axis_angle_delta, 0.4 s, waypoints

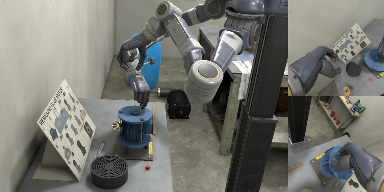R 396 -60 208, 0 0 -100, -50 87 0, 2, tips 17 36 125, 16 59 126, 7 45 69, -10 43 62, -22 41 56. L 443 165 472, 2 1 -100, -98 17 -2, 26, tips 15 -27 124, 24 -67 125, 7 -67 125, -10 -40 66, -21 -39 59. Base. Camera 406 1308 898, -1 -90 -43, -100 -2 5

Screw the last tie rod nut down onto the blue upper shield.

right position: 0.0 0.0 -0.1; rotation: -0.16 -0.07 0.98 0.1; gripper: 0.1; thumb: -1.2 0.1 -0.1; index: 1.1 -0.2 -0.1; middle: 0.0 0.0 0.0; ring: 0.0 0.0 0.0; little: 0.0 0.0 0.0
left position: 0.0 0.0 0.0; rotation: 0.13 0.05 -0.99 0.3; gripper: 2.6; thumb: 0.1 0.0 0.0; index: 0.0 0.0 -0.1; middle: 0.0 -0.1 0.0; ring: 0.0 0.0 0.0; little: 0.0 0.0 0.0
base: 0.0 0.0 0.0
